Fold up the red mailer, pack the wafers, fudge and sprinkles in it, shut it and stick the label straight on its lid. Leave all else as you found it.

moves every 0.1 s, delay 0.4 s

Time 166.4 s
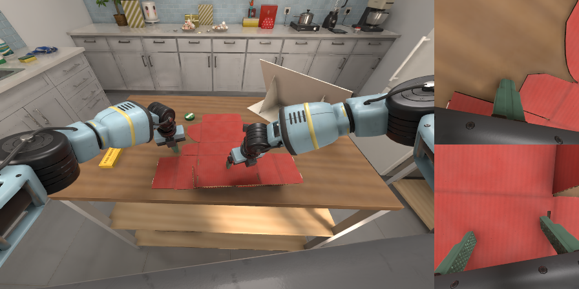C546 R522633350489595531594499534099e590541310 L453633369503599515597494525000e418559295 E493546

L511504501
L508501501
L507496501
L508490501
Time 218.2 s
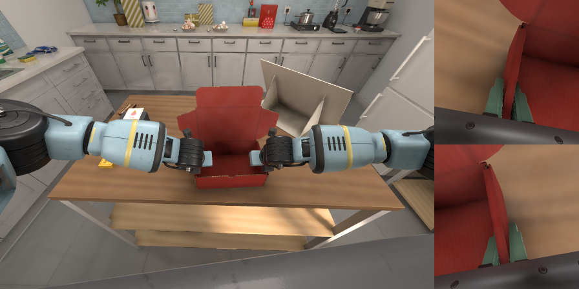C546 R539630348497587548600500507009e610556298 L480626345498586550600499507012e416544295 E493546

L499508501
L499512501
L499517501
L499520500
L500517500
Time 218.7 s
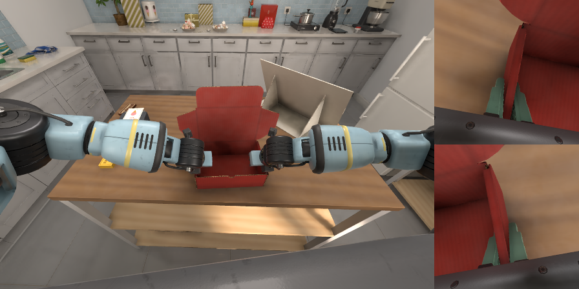C546 R539630348497587548600500507009e610556298 L480626345497586550600500506010e417544295 E493546

hold
hold
hold
L500512501499498503500
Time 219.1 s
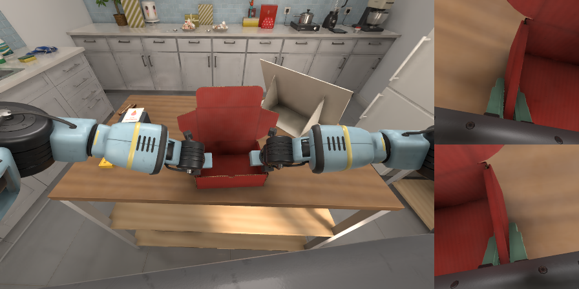C546 R539630348497587548600500507009e610556299 L480628345496586550600500506010e417546295 E493546

L500512501499497507500
L500512501500497509500
L501512501500496511500
hold
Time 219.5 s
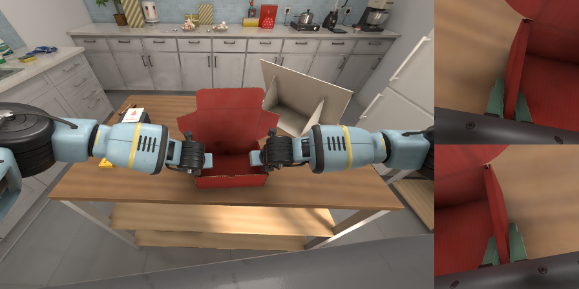C546 R539630348497587548600500507009e610556299 L480629345496587550600501507010e417546296 E493546

L502512501500497507510
L502512501500496508500
L502512501500495511515
L502512501501496511500
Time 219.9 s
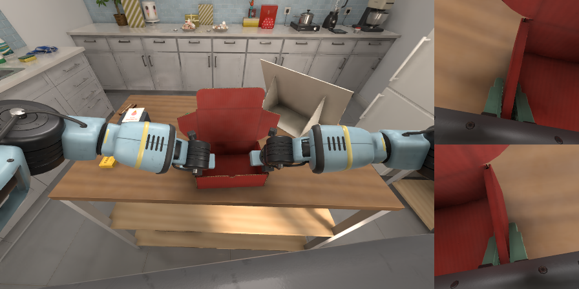C546 R540630348497587549600500507009e611556299 L480629345489586549599508508014e422546297 E493546

L503512501501496509500
hold
L502510500502498503491
L502508501502500496500
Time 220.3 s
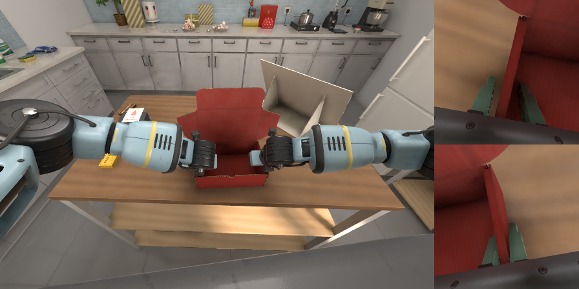C546 R540630348497587549600500507009e611556299 L480629345482586548598515510034e425546297 E493546

L503506501503502489484
L503504501503503487500
L503503501503504487500
L500503501503503492500
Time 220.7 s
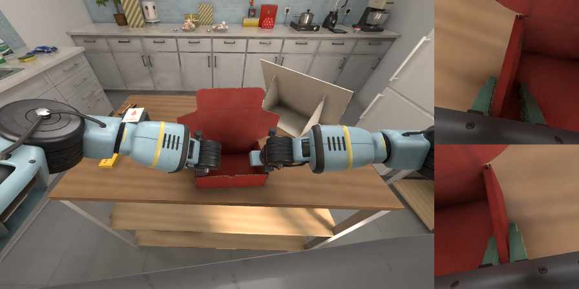C546 R539630348497587549600500507009e611556299 L479629345476585546597521512032e429546298 E493546

hold
hold
R500505501502500500517 L498504500501500500507
hold
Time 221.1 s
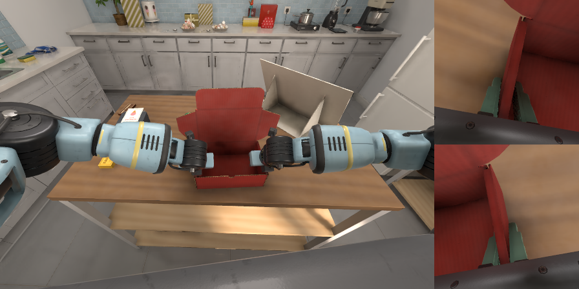C546 R539630348497587548600500507009e610556298 L480629345496587548600501507019e419546295 E493546

hold
hold
R501504501
R504502501 L498501499
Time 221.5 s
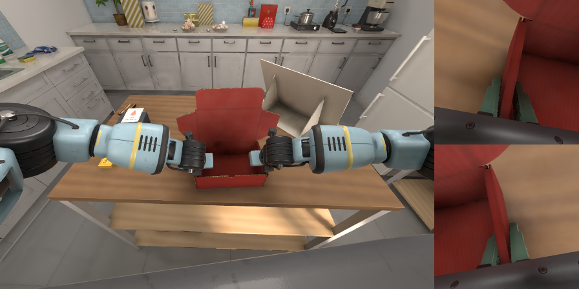C546 R539630348497587549600500507019e610556298 L481629345496587549600500507025e418546295 E493546

R506497500 L498495498500500500503
R506482498498499500503 L498477496498500500500
R503465495495499500504 L499458495495500500500
R501457493494500500500 L494453495493501499500
R496460492494500500500 L484461497493501499500
